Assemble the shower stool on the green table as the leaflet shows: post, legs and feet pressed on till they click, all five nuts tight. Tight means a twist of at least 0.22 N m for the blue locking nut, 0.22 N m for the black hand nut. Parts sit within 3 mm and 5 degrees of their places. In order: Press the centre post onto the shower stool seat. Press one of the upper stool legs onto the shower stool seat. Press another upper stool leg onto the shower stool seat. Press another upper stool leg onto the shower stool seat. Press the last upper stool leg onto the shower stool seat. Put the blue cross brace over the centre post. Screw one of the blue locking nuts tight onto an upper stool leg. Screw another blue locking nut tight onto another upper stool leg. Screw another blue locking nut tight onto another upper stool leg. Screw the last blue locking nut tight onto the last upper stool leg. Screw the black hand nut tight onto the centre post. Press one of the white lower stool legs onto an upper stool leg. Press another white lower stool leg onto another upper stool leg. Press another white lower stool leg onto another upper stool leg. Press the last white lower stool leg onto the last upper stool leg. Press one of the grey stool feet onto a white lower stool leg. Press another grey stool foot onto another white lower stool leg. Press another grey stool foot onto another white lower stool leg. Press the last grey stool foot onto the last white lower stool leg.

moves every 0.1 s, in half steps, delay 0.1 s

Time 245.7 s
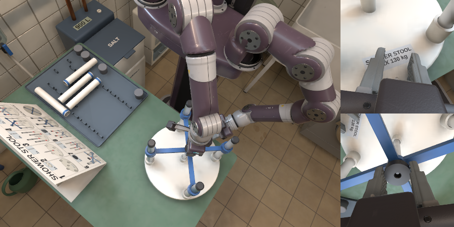C565 R537695306500600499477499403037e520594357 L555734330420553472467500595036e627642328

R500506500501614498500
R500506500500614500500
R500506500500614500500
R500506500498612499500
R500506500498612499500
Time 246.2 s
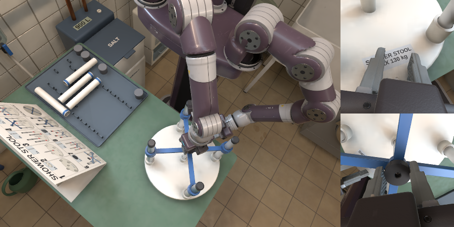C565 R537695306500600499405499470037e520594357 L555734330420553472467500595036e627642328

R500506500500614500500
R500506500501614498500
R500506500498614499500
R500506500498614499500
R500506500499614497500
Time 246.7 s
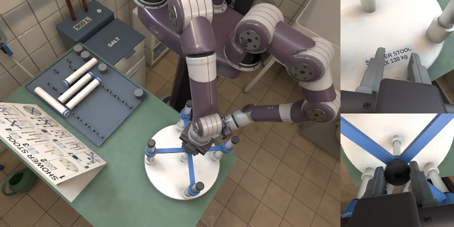C565 R536695306499600499425500566037e520594357 L555734330420553472467500595036e627642328

R500506500501614498500
R500506500500614500500
R500506500498614499500
R500506500498614499500
R500506500498614499500
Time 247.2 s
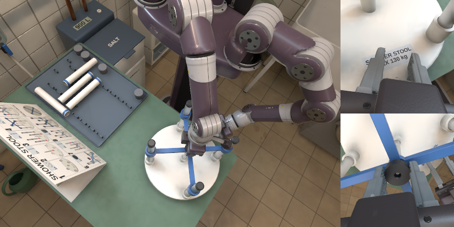C565 R536695306500600499519501598037e520594357 L555734330420553472467500595036e627642328

R500506500498614499500
R500506500498606499500
R500506500500568500500
R500506500500526500500
hold
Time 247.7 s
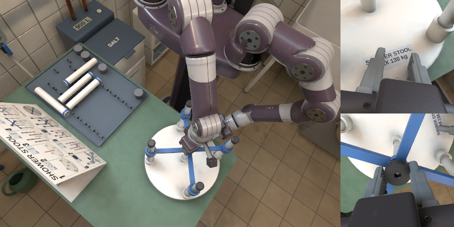C565 R536695306500600500584500554037e519594357 L555734330420553472467500595036e627642328

hold
R500506500500500500511
hold
hold
hold
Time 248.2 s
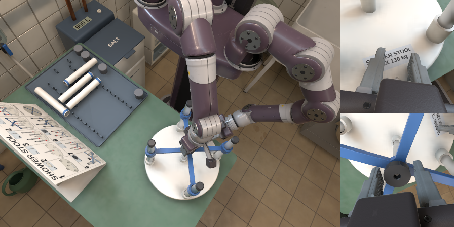C565 R537696306500600500584500554048e520595357 L555734330420553472467500595036e627642328

R497498501498492499500
R497498501498454499500
R499498502500414500500
R500498500500392500500
R500498500500388500500
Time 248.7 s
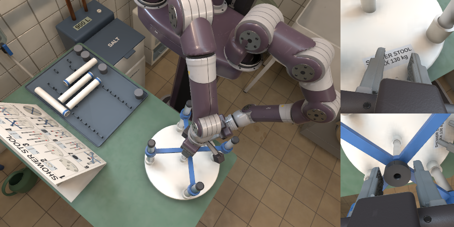C565 R537696306500600499563501577048e520594357 L555734330420553472467500595036e627642328

R497498501500388500500
R497500501502388501500
R497500501502388501500
R500500500501388498500
R499500502501388498500
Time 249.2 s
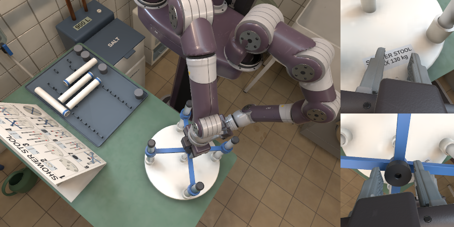C565 R537696306500600499456501590048e520594357 L555734330420553472467500595036e627642328

R497500501500388500500
R497498501500388500500
R499498502500388500500
R500500500500388500500
R500500500500388500500
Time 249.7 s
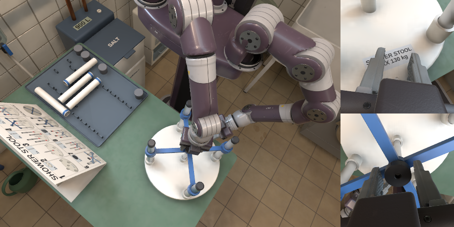C565 R537696306500600499400500508048e520594357 L555734330420553472467500595036e627642328

R497500501500388500500
R497500501500388500500
R497498501500388500500
R499498502500388500500
R499500502500388500500
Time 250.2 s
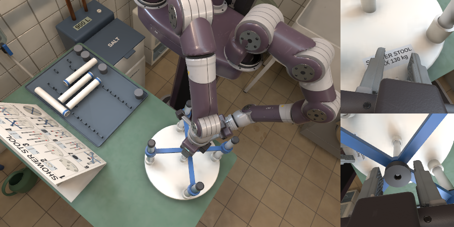C565 R537696306500600499442500418048e519594357 L555734330420553472467500595036e627642328

R500500500500388500500
R498498499500388500500
R497498501500388500500
R497500501500386500500
R500500500498388499500
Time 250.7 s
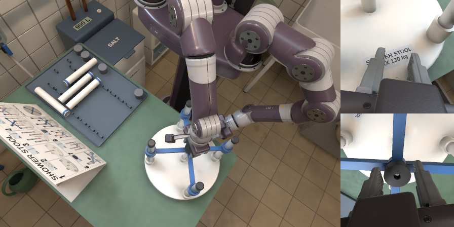C565 R537696306500600500540500409048e519594357 L555734330420553472467500595036e627642328

R500500500498388499500
R499498502500388500500
R497498501500388500500
R498500499500396500500
R497500501500434500500
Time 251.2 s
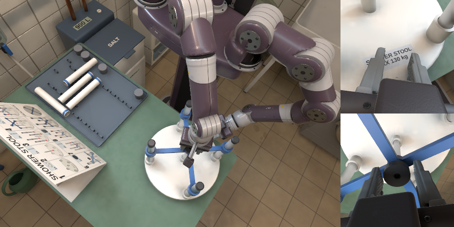C565 R537696306500600499599500488048e520594357 L555734330420553472467500595036e627642328

R499500502500474500500
hold
hold
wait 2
R497498501
R497498503
